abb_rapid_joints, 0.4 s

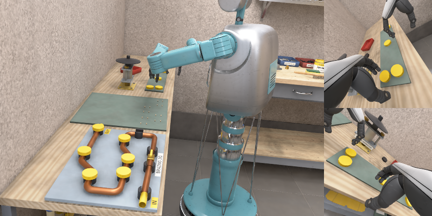R joints 48 50 -49 112 41 -70 37, 515 -229 90, 0 0 -100, 97 24 0, 62, tips 16 9 125, 24 85 126, 6 85 125. L joints 73 17 -79 88 47 -62 35, 538 -24 89, 0 0 -100, -79 61 0, 62, tips 15 -8 124, 23 -86 125, 7 -85 125. Torso joints 316. Base. Camera -383 1577 634, 44 -82 -37, -86 -50 8
T_ROB_R: MoveAbsJ [47.7,50.0,-48.8,112.1,41.1,-70.0,36.6], vmax, fine, tool0;
T_ROB_R: g_MoveTo 61.6;
T_ROB_R: Set_thumb [15.8,8.6,125.0];
T_ROB_R: Set_index [24.3,85.1,125.6];
T_ROB_R: Set_middle [6.1,85.3,125.5];
T_ROB_L: MoveAbsJ [73.3,16.7,-78.7,87.7,47.2,-61.7,34.9], vmax, fine, tool0;
T_ROB_L: g_MoveTo 62.1;
T_ROB_L: Set_thumb [15.4,-8.4,124.0];
T_ROB_L: Set_index [23.5,-85.6,125.4];
T_ROB_L: Set_middle [6.6,-85.5,125.3];
Set_torso [316.1];
Set_base [0.0,0.0,0.0];

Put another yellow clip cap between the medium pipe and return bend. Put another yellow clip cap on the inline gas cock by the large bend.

T_ROB_R: MoveAbsJ [48.6,49.1,-48.8,109.6,41.7,-69.4,35.1], vmax, fine, tool0;
T_ROB_R: g_MoveTo 61.9;
T_ROB_R: Set_thumb [16.1,8.8,124.8];
T_ROB_R: Set_index [24.2,85.2,125.6];
T_ROB_R: Set_middle [6.0,85.2,125.4];
T_ROB_L: MoveAbsJ [73.7,14.7,-78.5,83.8,48.1,-60.8,33.1], vmax, fine, tool0;
T_ROB_L: g_MoveTo 61.9;
T_ROB_L: Set_thumb [15.3,-8.4,123.9];
T_ROB_L: Set_middle [6.1,-85.6,125.3];
Set_base [0.1,-0.4,0.0];
